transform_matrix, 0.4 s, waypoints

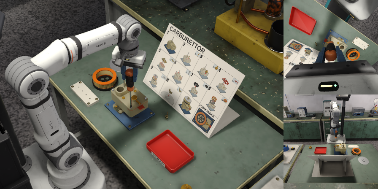R 380 35 278, 0 0 -100, -62 78 0, 31. Base. Camera -184 -829 1292, 40 55 -73, 81 -58 0
matrix: -0.783 -0.621 -0.003 0.380 -0.621 0.783 -0.003 0.035 0.004 0.000 -1.000 0.278; gripper: 0.031
base: 0.000 0.000 0.000

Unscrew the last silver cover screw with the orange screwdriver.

matrix: 0.117 -0.993 -0.005 0.384 -0.993 -0.117 -0.006 0.034 0.005 0.006 -1.000 0.275; gripper: 0.000
